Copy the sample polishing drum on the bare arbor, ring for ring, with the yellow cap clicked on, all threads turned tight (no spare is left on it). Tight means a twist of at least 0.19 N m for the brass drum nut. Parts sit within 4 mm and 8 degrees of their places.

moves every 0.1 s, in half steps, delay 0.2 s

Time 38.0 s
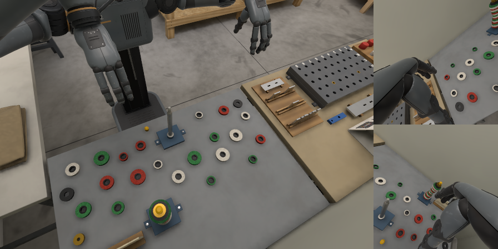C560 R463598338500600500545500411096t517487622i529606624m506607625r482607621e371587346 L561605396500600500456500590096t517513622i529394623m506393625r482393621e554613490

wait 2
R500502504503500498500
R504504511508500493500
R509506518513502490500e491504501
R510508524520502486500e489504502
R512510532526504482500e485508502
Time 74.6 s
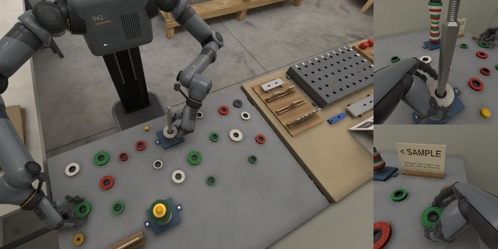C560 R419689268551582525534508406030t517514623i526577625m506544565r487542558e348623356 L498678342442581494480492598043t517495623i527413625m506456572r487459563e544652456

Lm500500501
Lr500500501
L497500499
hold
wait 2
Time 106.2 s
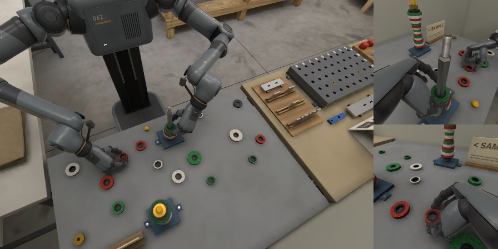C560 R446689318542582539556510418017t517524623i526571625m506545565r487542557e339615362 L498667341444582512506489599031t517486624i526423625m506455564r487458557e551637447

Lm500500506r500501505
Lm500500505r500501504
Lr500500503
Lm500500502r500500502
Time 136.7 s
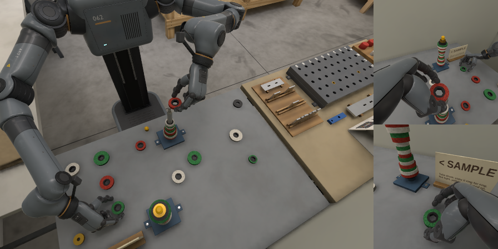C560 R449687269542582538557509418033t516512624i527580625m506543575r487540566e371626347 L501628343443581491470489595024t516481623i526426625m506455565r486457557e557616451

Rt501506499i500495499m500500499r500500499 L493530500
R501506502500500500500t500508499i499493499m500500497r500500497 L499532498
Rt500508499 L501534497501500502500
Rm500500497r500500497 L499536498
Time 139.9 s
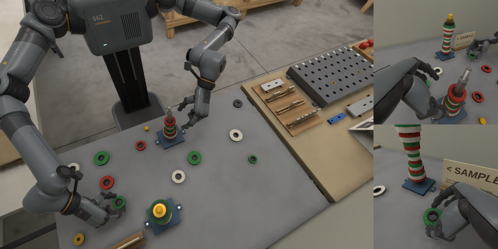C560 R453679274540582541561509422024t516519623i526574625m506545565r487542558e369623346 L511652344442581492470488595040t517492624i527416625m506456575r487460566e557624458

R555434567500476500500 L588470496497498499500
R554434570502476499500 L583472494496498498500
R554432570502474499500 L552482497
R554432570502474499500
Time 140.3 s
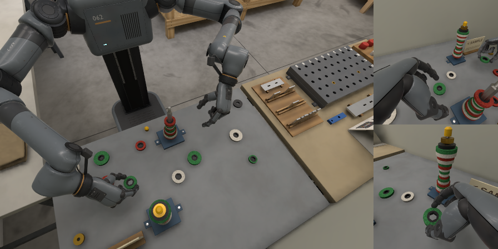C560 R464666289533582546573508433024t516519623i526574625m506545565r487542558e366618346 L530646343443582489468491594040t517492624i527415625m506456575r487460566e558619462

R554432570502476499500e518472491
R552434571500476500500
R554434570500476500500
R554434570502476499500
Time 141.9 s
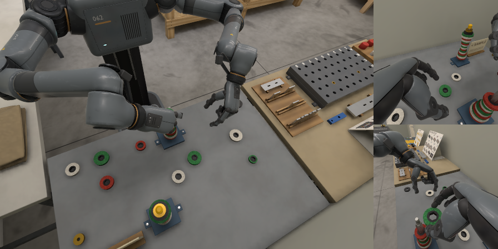C560 R494627332507582557597509476024t517519623i526574625m506545565r487542558e385605342 L534645343444582488468492594040t517492624i527415625m506456575r487460566e558618462

R501506544500500504500
R501512537
R501520525
R501528513
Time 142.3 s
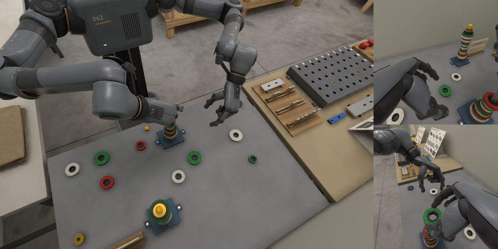C560 R494628339505582557596511476024t517519623i526574625m506545565r487542558e384605342 L534645343444582488468492594040t517492624i527415625m506456575r487460566e558618462

R499532503
R500534500
R500534500
R500538500e494510501
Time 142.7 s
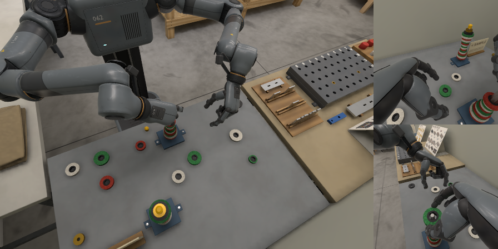C560 R495633341505582557596511476024t517519623i526574625m506545565r487542558e382607342 L534645343444582488468492594040t517492624i527415625m506456575r487460566e558618462

R500546500e494512501
R498556501
R498560501
R497544499t502505499i499495499
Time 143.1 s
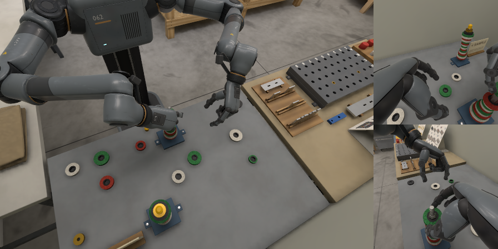C560 R495643342505582558596511476024t517519623i526574625m506545565r487542558e382610342 L534645343444582488468492594040t517492624i527415625m506456575r487460566e558618462

R500524500t501503500i499497500m500500501r500500501
R500510500t500501500i500499500r500500501
Rt499499500i500499500m500500499r500500499
Rt499499500i500501500m500500499r500500499
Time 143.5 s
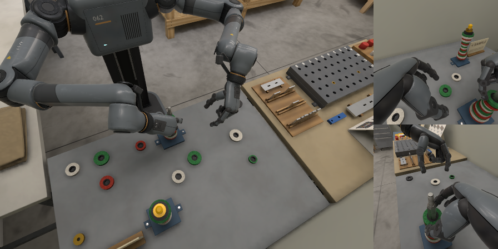C560 R495652342505582558596511476024t518519623i526575625m506545565r487542558e381614342 L534645343444582488468492594040t517492624i527415625m506456575r487460566e558618462

Rt500498500i500501500
Rt500497500i500502500
Rt500497500i500503500
hold
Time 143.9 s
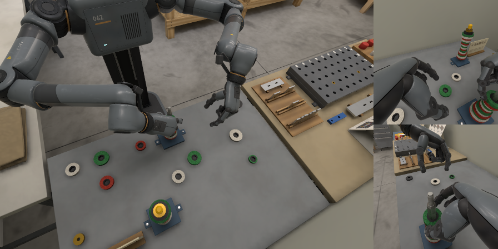C560 R495652341505582558596511476026t517518624i526577625m506545564r487542557e381614342 L534645343444582488468492594040t517492624i527415625m506456575r487460566e558618462

Rt500498500m500499505r500499504
Rm500499507r500499505
Rm500499507r500499505
Rt500499500m500500506r500499505
Rr500499505
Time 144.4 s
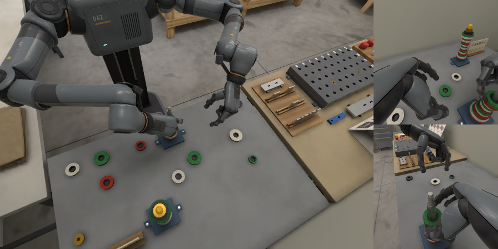C560 R495652341505582558596511476030t517515624i526579625m506544568r487541560e381614342 L534645343444582488468492594040t517492624i527415625m506456575r487460566e558618462

hold
Rm500500501r500500502
R499500498t500497500i500502500 L499502498
R498498489t500494500i500505500 L494508490500502500500
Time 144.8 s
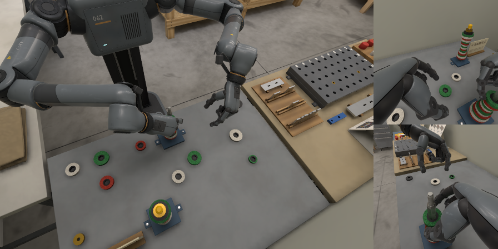C560 R495652341505582558596511476031t517514624i526579625m506544574r487540566e381614342 L534645343444582488468492594040t517492624i527415625m506456575r487460566e558618462

R497496479 L486520476500504500500
R490496457 L473538455500508500500
R485500437500502500500 L462554437500510500500
R473512428500504500500i500501500 L453562426498512501500
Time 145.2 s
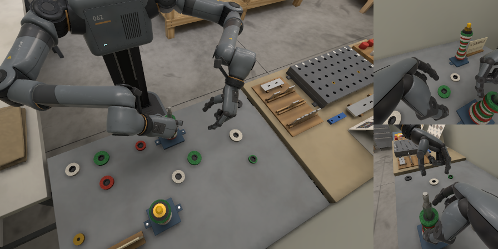C560 R494651338505582558596511476038t517509624i527584625m506543574r487540567e382614342 L532648340444582490470492595040t517492624i527415625m506456575r487460566e558620459

R462526425500504500500 L451566422498512501500
R449540423498506501500e486510504 L452566424500512500500
R439550427500508500500e479508503 L452566424500512500500
R433550431499508498500e474512504 L449566423498512501500
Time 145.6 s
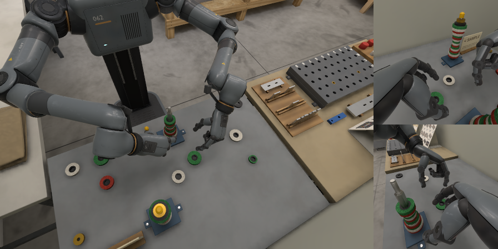C560 R489653325506582558596511474039t517508623i527584625m506543574r487540567e382616343 L523660326443582494478492597040t517492624i527415625m506456575r487460566e553629443

R429550436499508498500 L450566425498512501500
R423546442499508498500 L456558431499512498500
R418544449500508500500 L462550441499510498500
R412540455500508500500 L472536458498506501500
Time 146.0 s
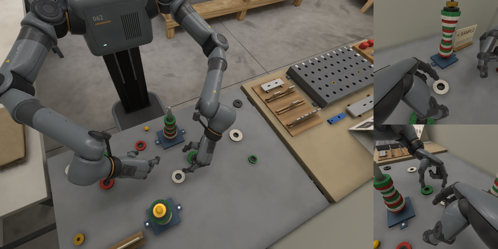C560 R473666308511582557594510468040t517508623i527585625m506543574r487540567e377619344 L512675308442581501489491599040t517492624i527415625m506456575r487460566e541634424

R406540461499506498500 L485524474
R404538465497506499500e457506514 L494510490499500498500
R406536468500508500500e462502514 L499502498499500498500
R413532468500508500500
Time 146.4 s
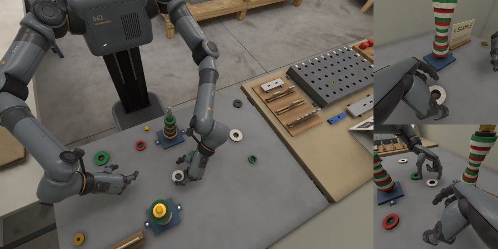C560 R457673299514582556592509463040t517508623i527585625m506543574r487540567e369623346 L507682300442581503494491599040t517492624i527415625m506456575r487460566e530635412

R426528474500506500500
R447522483
R468514489500502500500
R487504494
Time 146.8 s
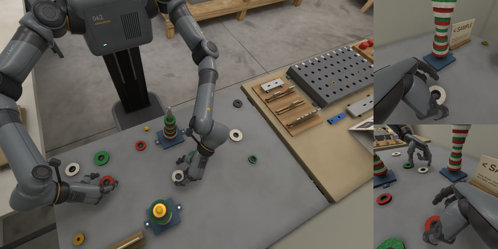C560 R437681291518582555590508458040t517508623i527585625m506543574r487540567e362624349 L507682300443582503494492599040t517492624i527415625m506456575r487460566e530634412

R497500499
hold
hold
L502510496
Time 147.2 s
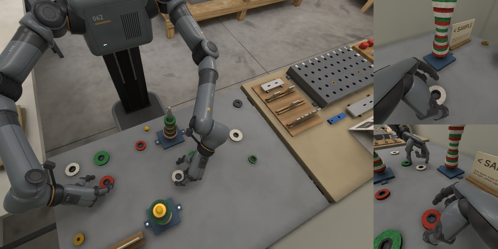C560 R434682290519582554590508457040t517508623i527585625m506543574r487540567e361624349 L507682300443582503494492599040t517492624i527415625m506456575r487460566e530635412

L506522491
L506530491501500497500
L508532493t500496500i499503500
L503526498t500490500i499509500
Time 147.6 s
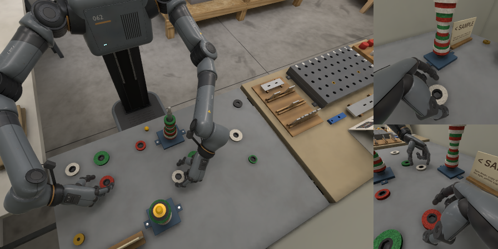C560 R434682290518582554590508457040t517508623i527585625m506543574r487540567e361624349 L508685299443582503494492599040t517492624i527415625m506456575r487460566e528635411

L502516499t500498500i500501500
L500508500t501495500i500504500m500500499r500500499
Lt500494500i499506500m500500497r500500497
hold
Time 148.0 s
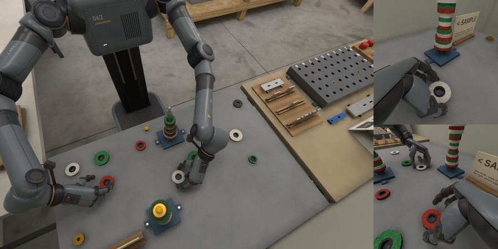C560 R434682290518582554590508457040t517508623i527585625m506543574r487540567e361624349 L509689298444583503493492599032t517487624i527420625m506456575r487460566e525635409

Lt500493499i499507499m500500497r500500497
Lt500493499i499507499m500500497r500500497
Lt500492499m500500497
L501504502i500507499m500500497r500500497
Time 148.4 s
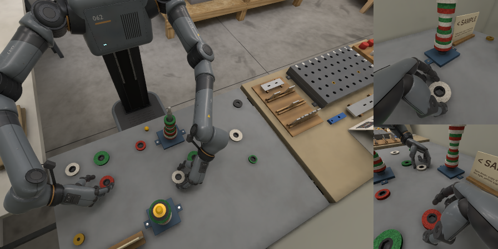C560 R434682291518582554590508457040t517508623i527585625m506543574r487540567e361624349 L509689298444583503493492599030t517485624i526421625m506456571r487460563e525635409

L501502502
L501498502m500500497r500499497
L502490503
L501474506500502500500
L501458513m500499498r500499499
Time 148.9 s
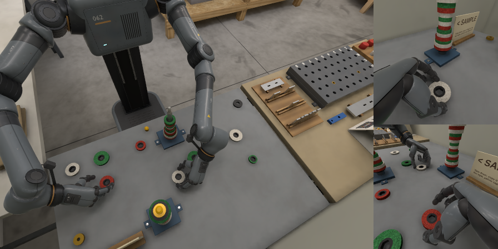C560 R434682290518582555590508457040t517508623i527585625m506543574r487540567e361624349 L509689298444583503493492599029t517485624i526422624m506456568r487460559e525635409

L500438528500504500500e547486532
L501424544500508500500e559480544
L499414557500510500500
L499410561498510501500
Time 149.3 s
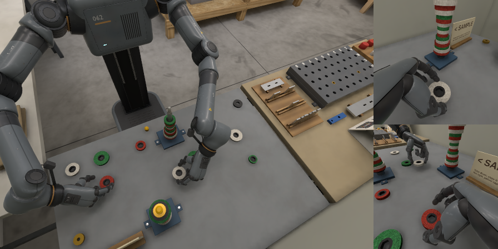C560 R434682290518582555590508457040t517508623i527585625m506543574r487540567e361624349 L509683300444583504494492599030t516485623i526422624m506456565r487458558e531634413

L498408562498510501500
L498408562501512502500
L498408562501512502500
L499408564501512502500e533464539
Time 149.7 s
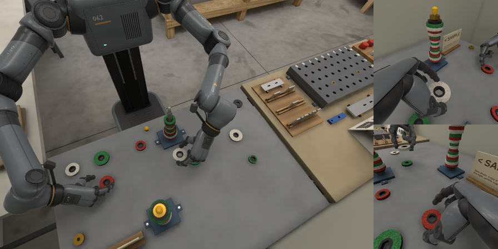C560 R434682290518582555590508457040t517508623i527585625m506543574r487540567e361625349 L508663314444583507501493600030t516485623i526422624m506455565r487458557e543630424

L497408565501512502500e530462538
L499408564501512502500
L498410562501510502500
L497414558500510500500
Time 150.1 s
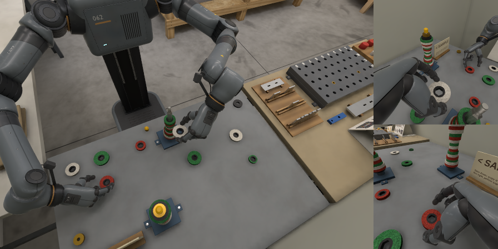C560 R434682290518582555590508457040t517508623i527585625m506543574r487540567e361624349 L507643327444582511509493599030t516485623i526422624m506455565r487458557e550623433

L497444537
L498478513501504502500t502492500i499507500r500499500
hold
hold
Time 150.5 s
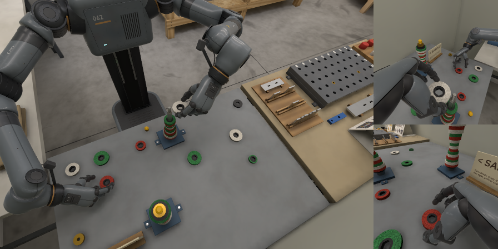C560 R434682291518582554590508457040t517508623i527585625m506543574r487540567e361624349 L507627339445582514515493599030t516485623i526422624m506455565r487458557e554617439

hold
hold
L499498503
L501498502
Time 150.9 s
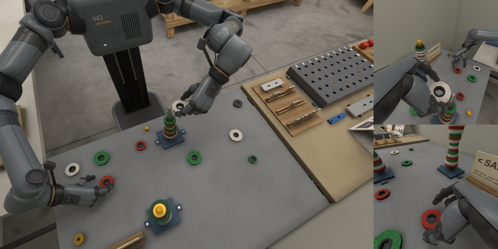C560 R434682290518582555590508457040t517508623i527585625m506543574r487540567e361624349 L507627338445582515516492598030t517484624i526421625m506455565r486457557e554617439

hold
hold
hold
R503510501 L492500502
R507520503 L483502506502500499500
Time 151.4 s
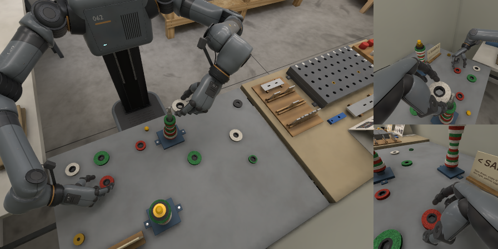C560 R434682290518582554590508457040t517508623i527585625m506543574r487540567e361624349 L507627339444582515516492598030t517484624i526421625m506455565r486457557e554617439

R507526503 L470508509
R504526502497500499500t500502500i500498500 L462510511503500501500
R503522501t500508500i499492500 L467516511
R500514500t500511500i499489500 L476522507
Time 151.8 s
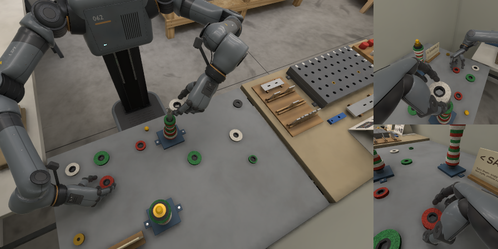C560 R435686291518582555590508457040t517508623i527585625m506543574r487540567e362626349 L503627340445582516516491598030t517484624i526421625m506455565r486457557e554617439

Rt500501500i500497500 L489528504
Rt500504500i500496499r500500499 L497530502
Rt500506500i500495499m500500497r500500497 L501532497
L501532497
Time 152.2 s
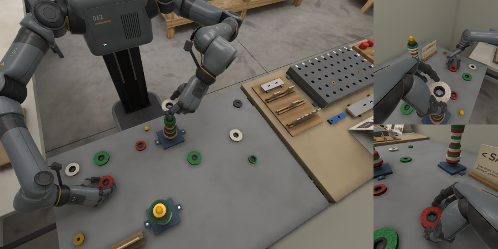C560 R435689291519582554590507457031t517513624i526578625m506543574r487540567e363628349 L498632342445581517516491598030t517484624i526421625m506455565r486457557e554619440

Rt500508499i500494499m500500497r500500497 L500536500e501504506
Rm500500497r500500497 L500540500500498500500e502508511
R501502502t499508499m500500497r500500497 L500546500
Rt499508499i499494499m500500497r500500497 L499550498
